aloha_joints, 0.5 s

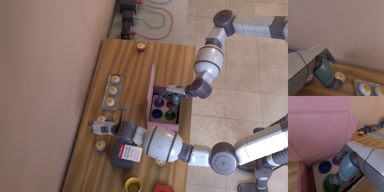R joints 79 32 -88 110 -161 89 -42, 707 -3 54, 35 35 -87, 69 -73 -1, 43, tips 22 16 154, 21 104 155, 9 54 93. L joints 71 20 -38 50 54 -39 43, 1033 150 89, 24 -66 -71, -94 -34 0, 48, tips 22 -11 153, 22 -104 155, 8 -55 93. Torso joints 524. Base. Camera 695 956 1582, 7 -55 -83, -99 -12 -1
[1.244, 0.341, -0.666, 0.875, 0.936, -0.674, 0.759, 0.40, 0.022, -0.011, 0.153, 0.022, -0.104, 0.155, 0.008, -0.055, 0.093, 1.386, 0.556, -1.539, 1.921, -2.813, 1.546, -0.733, 0.36, 0.022, 0.016, 0.154, 0.021, 0.104, 0.155, 0.009, 0.054, 0.093, 0.524, 0.000, 0.000, 0.000]

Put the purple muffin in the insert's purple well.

[1.235, 0.278, -0.668, 0.775, 0.938, -0.602, 0.709, 0.40, 0.022, -0.011, 0.153, 0.022, -0.104, 0.155, 0.009, -0.055, 0.093, 1.482, 0.628, -1.461, 2.022, -2.656, 1.648, -0.808, 0.35, 0.022, 0.015, 0.154, 0.021, 0.101, 0.155, 0.009, 0.054, 0.092, 0.524, 0.000, 0.000, 0.000]
